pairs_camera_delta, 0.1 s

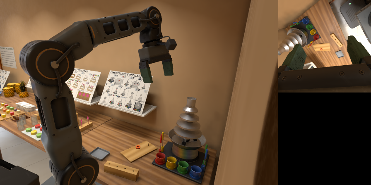R 69 -60 597, 22 95 21, -77 30 -56, 94. Base. Camera 727, 4 -96 -28

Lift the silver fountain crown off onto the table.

position x=+0 y=+0 z=+0 rotation rx=+0.0 ry=+0.1 rz=+0.0 | base forward=+9 left=+0 turn_left=+0.1
